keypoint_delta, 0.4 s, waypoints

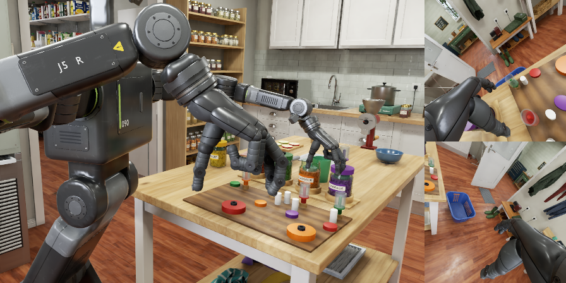R 37 164 472, 0 100 0, 100 0 1, 91, tips 15 -6 124, 24 100 125, 6 100 125, -10 41 66, -21 39 60. L 390 333 1142, -1 100 0, -80 -1 59, 90, tips 15 6 125, 23 -99 125, 6 -100 125, -10 -40 66, -21 -39 60. Base. Camera 480, 1 21 98, 100 -3 0

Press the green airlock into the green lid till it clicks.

R500501499496500500505500500t500500500i500500500m500500500r500500500l500500500 L532528402494501490507499511t500501500i500500500m500500500r500500499l500500500 B500500500
